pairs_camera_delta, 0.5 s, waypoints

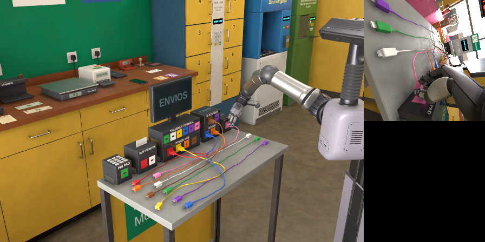R 270 17 1932, -28 84 46, -47 29 -83, 10, tips 15 27 104, 20 48 106, 6 51 106, -8 36 47. Base. Camera 1617, -1 -93 -36

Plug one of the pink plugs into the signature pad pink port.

position x=-8 y=-1 z=+10 rotation rx=+0.9 ry=-4.0 rz=-0.6 grip=-10 thumb thumb_x=+0 thumb_y=+19 thumb_z=-6 index index_x=-1 index_y=-10 index_z=-4 middle middle_x=-1 middle_y=-12 middle_z=-5 ring ring_x=+0 ring_y=+0 ring_z=+0 | base forward=+0 left=+0 turn_left=+0.0
